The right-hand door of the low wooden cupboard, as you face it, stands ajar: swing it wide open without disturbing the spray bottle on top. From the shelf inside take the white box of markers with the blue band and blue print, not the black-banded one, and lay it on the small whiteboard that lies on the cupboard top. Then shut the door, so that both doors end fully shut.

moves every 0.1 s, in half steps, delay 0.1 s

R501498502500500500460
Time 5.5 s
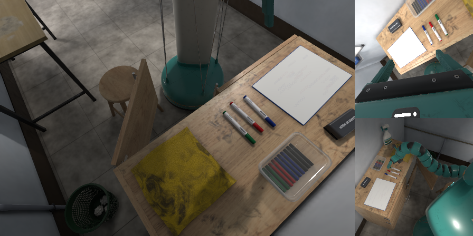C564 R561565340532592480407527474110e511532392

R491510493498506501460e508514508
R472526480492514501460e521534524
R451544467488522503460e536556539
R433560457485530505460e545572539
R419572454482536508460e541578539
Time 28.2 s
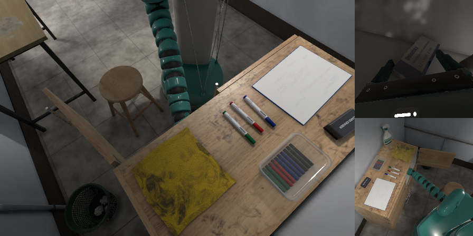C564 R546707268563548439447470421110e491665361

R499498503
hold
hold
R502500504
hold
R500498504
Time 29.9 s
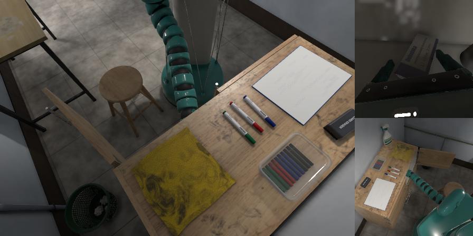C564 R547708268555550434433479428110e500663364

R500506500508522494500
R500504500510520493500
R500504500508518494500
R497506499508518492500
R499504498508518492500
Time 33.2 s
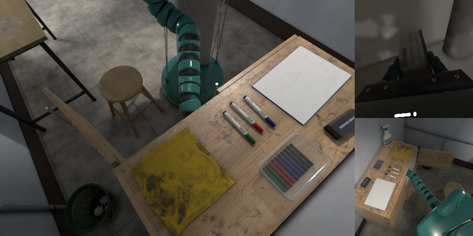C564 R535692272544541420412501452071e504658379

R483492516e486522513
R480496509e473534507
R482490508e459548505
R489498516e452562505
R496506521500498500500e457552506
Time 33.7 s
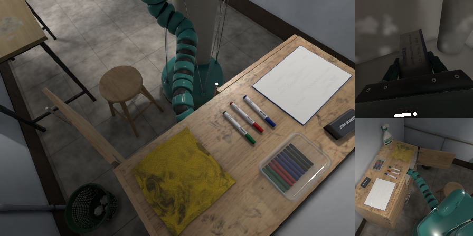C564 R528691276544542421413500451070e497667383

R495504519e461536506
R489500516502498499500e464522503
R487498515e464518503
R487496515500498500500e462518503
R480498520e450524504
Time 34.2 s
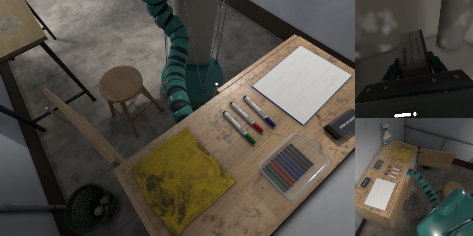C564 R526692281545543422413500450070e488675385

R467498534501496502500e423526509
R453498549503496501500e402524514
R447502558505496502500e392522518
R441502565507494501500e387518525
R434500570507492501500e387510527
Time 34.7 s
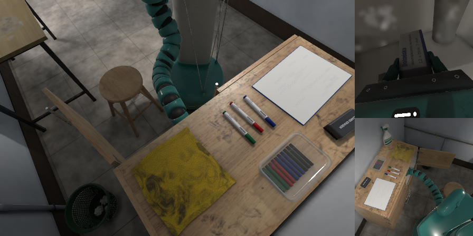C564 R516692291545546423414499449070e468681389

R433502571507494501500e395506535
R435500567505494502500e405512532
R435498567505494502500
R435498567505494502500
R435502567505494502500
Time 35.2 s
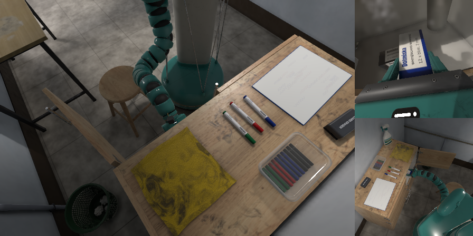C564 R500692310547551428417500445070e442682398

R438498568505494502500
R442494562505494502500
R453494549
R469496533
R486496517500498500500
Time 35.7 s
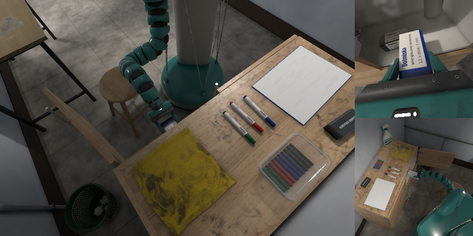C564 R484693326549555432419500442070e423679411

Re507540482
hold
hold
hold
hold
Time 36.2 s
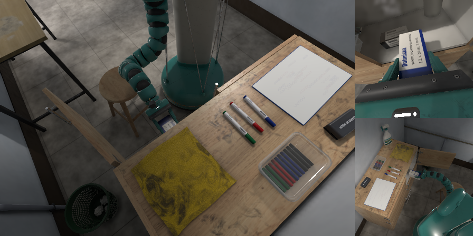C564 R482692328549556433419500441070e423684410

hold
hold
R502496499
hold
hold
R501498502
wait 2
R501490502
R503476501e499478498
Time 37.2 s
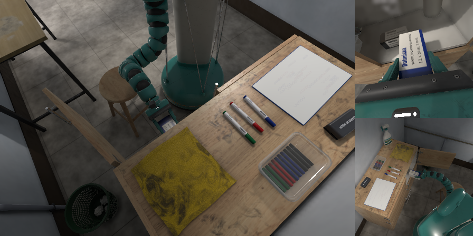C564 R482692328549556433419500441070e423684410

R503458501e500460500
R503446501e499450498
R501442502e498450496
R501444502e498450496
R501452502e498454501
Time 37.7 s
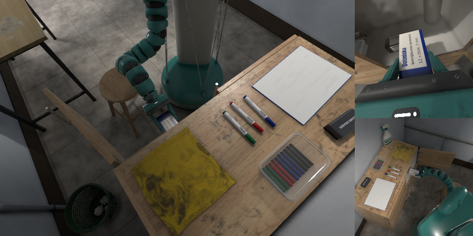C564 R482680328549556433419500441070e423674410

R503464501e500462504
R503480501
R501494502
hold
hold
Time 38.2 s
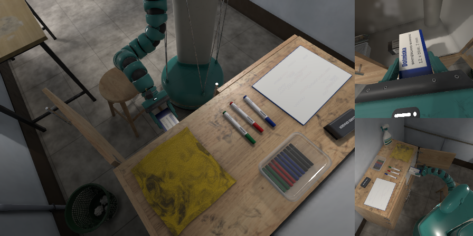C564 R482675328549556433419500441070e423666410

hold
hold
R493476514500502500500
R485450526498506501500
R486420532498514501500
R492400527499520498500
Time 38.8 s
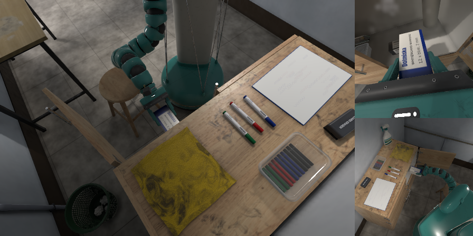C564 R480670330547556432418500443070e420662411

R496386526499522498500
R496388526500522500500
R504386524498520501500
R518388523497518499500e521412467
R544398520499512498500e539416464
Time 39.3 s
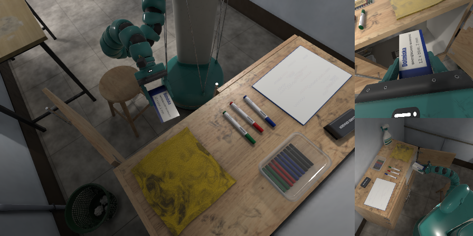C564 R478646337535556425409500458070e418638409

R569414518e556418467
R593436514500494500500e569446463
R606456508497486499500e580476454
R617474504497480499500
R619486503498478501500
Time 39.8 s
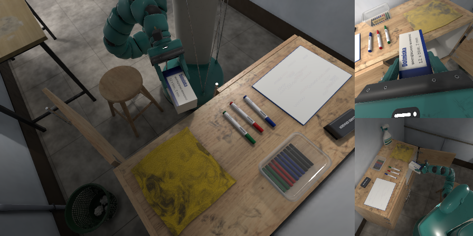C564 R497624341534555424408500460070e434622399

R620490505498478501500
R620490505497478499500
R619490507497478499500
R618490510497476499500
R617490513497476499500
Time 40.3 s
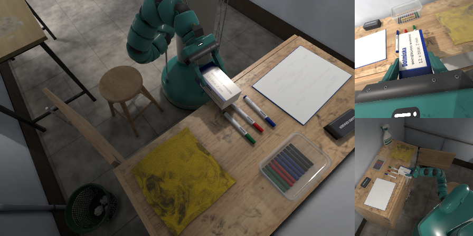C564 R528621342549555432419500442070e458624390

R617492514497476499500
R619492518498478501500
R617492519498478501500
R616490522497476499500
R614490522497476499500
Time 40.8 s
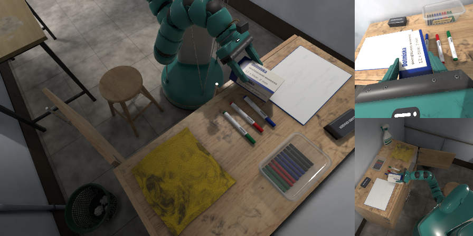C564 R559620346562555444433500426070e486627388

R613492523497478499500
R610498522497480499500
R598506519497484499500
R582512513497490499500
R568520510499494498500
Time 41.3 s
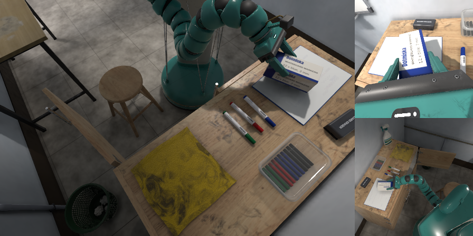C564 R588620351572555458449500414070e513629392

R560524509499496498500
R550526505
R538524503497500499500
R520512502
R507500501
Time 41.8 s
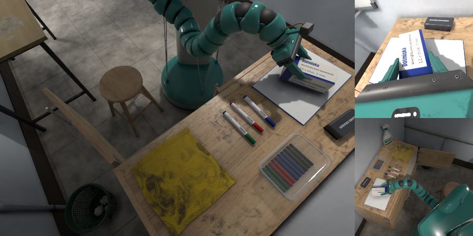C564 R604627353574555460453500412070e525633397

hold
hold
hold
R498498501
hold
R498502501
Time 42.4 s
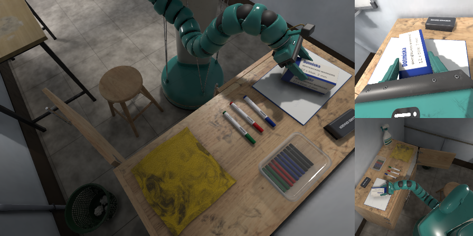C564 R605627353574554460452500412070e526634397

R501506502
R501508502
R499508503
R499510503
R501498502500500500500
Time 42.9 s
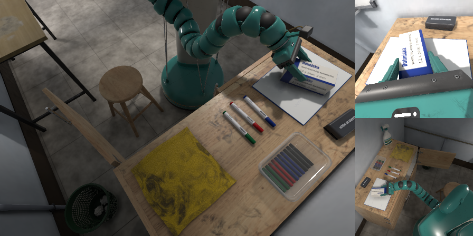C564 R605629353574554460452499412070e525636397

hold
hold
R499498503
hold
hold
R498498501500500500530
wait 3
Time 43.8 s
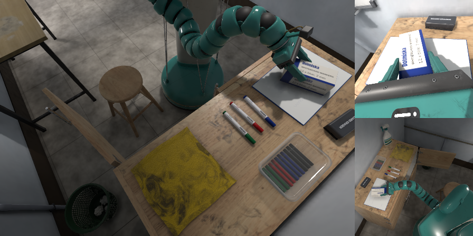C564 R605629353574554460452499412070e525635397

hold
hold
hold
hold
R485478511503500503500
R469456520504500505500
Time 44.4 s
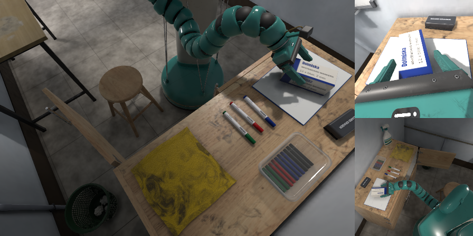C564 R605629353574554460452500412100e525635397

R449438522502502506500
R430442519503504507500
R410460504504510505500
R396482491503516503500e408476483
R390498482503518503500
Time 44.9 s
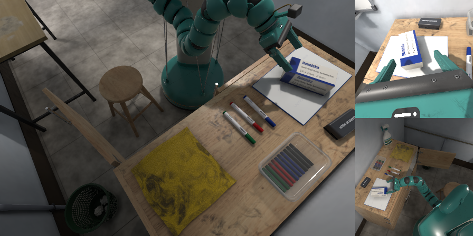C564 R587616356570558457448500415100e516624394

R388508479503518503500
R389510476503518503500e395496480
R390512478503518503500e404498474
R387510477503518501500e400500476
R385510476503520501500
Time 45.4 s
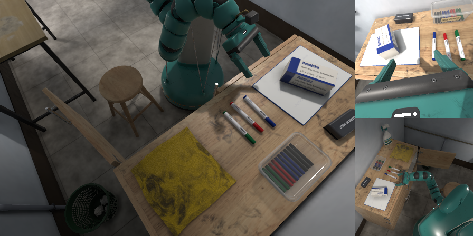C564 R561617351561559448435500424100e489622389

R384512474503520503500
R386510478503520503500
R383510477503520501500e401498504
R383510477503520501500
R385512476503520501500
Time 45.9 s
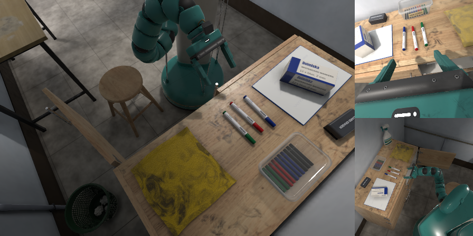C564 R528620343549560437421501439100e462621389

R385510476501520502500e415502515
R385508476501520502500e419506515
R387508477503520501500
R387510477503520501500
R387508477503520501460e433508522
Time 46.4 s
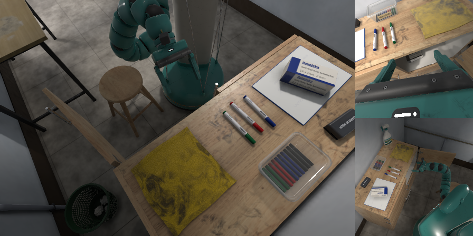C564 R497623337537562430411501454100e439621394

R387508477501520502460e440510522
R389508476501520502460e447510519
R389508476501520502500e451514517
R387506477501520502460e454516514
R387508477501520502460
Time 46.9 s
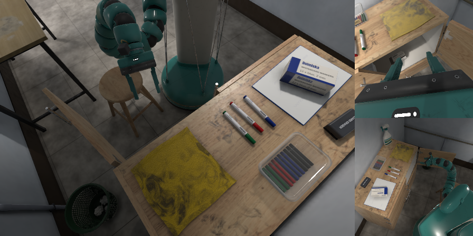C564 R467626330523563426404500471053e423624399

R387510477502522499460
R387510477502522499475e467514510
R389508476501520502500e472516501
R389508476501520502500e476516500
R389508476501522502500
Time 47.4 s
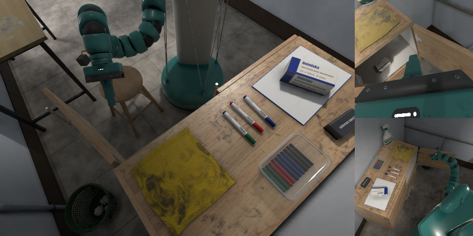C564 R439628324511564424401501487000e413628402

R387508477501522502500
R387508477501522502500e488512492
R387508477501522502500
R389508476501520502500
R392506477500520500500
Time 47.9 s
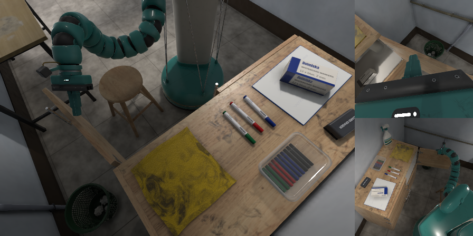C564 R409631317497566425400501505000e409630401

R395504478498522501500
R414504483499518503500
R438504488501514502500
R466498493
R488496498499504503500
